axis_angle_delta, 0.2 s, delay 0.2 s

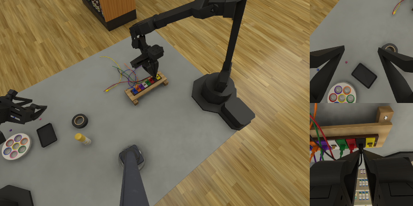R 257 -258 70, -55 -5 -84, 9 -100 0, 4. L 336 207 128, 35 -44 -83, -80 -60 -2, 66. Camera -107 -33 647, 38 -24 -90, -53 -85 0

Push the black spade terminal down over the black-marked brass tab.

right position: -0.1 -0.1 0.1; rotation: -0.25 0.96 0.14 0.5; gripper: 2.1
left position: 0.0 0.0 0.0; rotation: 0.26 -0.95 0.17 0.1
